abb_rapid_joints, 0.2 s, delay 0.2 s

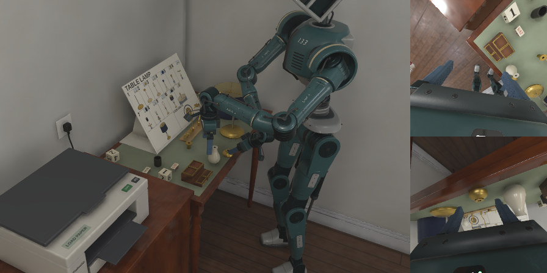R joints 53 -14 -128 70 41 -100 -21, 331 -18 777, 48 -56 -67, 76 65 0, 72. L joints 56 36 -58 86 62 -98 41, 509 213 967, 0 0 -100, 0 -100 0, 110. Torso joints 507. Base. Camera 737 1595 1885, -13 -83 -54, -99 13 4
T_ROB_R: MoveAbsJ [53.0,-13.6,-128.1,70.1,41.0,-100.4,-21.2], vmax, fine, tool0;
T_ROB_R: g_MoveTo 72.3;
T_ROB_L: MoveAbsJ [55.9,35.8,-58.0,86.5,62.1,-97.6,41.1], vmax, fine, tool0;
T_ROB_L: g_MoveTo 110.0;
Set_torso [507.0];
Set_base [0.0,0.0,0.0];

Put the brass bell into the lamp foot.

T_ROB_R: MoveAbsJ [51.6,-12.3,-126.2,69.9,38.3,-100.9,-22.6], vmax, fine, tool0;
Set_base [-0.2,0.2,0.0];
